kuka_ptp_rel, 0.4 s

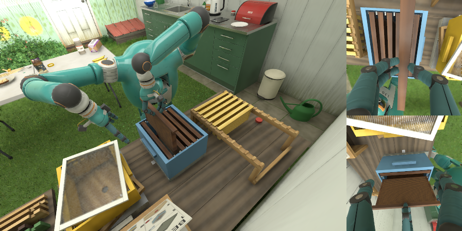R joints 108 88 -68 102 -54 89 29, 451 -249 1060, -9 36 -93, -97 -22 1, 126, tips 0 -75 146, 12 74 146, -12 74 146. L joints 153 29 -106 86 -44 75 -2, 413 -77 1054, 1 5 -100, 25 -97 -5, 15, tips 0 15 143, 12 -17 146, -12 -17 146. Torso joints 427. Base. Camera 933 -159 1528, -68 21 -70, 37 93 -8

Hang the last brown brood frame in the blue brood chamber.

R: PTP_REL {A1 0.00, A2 -0.06, A3 -0.01, A4 -0.07, A5 -0.02, A6 0.02, A7 -0.01}
L: PTP_REL {A1 -1.26, A2 -0.24, A3 -0.45, A4 0.99, A5 -0.67, A6 -1.53, A7 0.74}
L: GRIP(0.5)
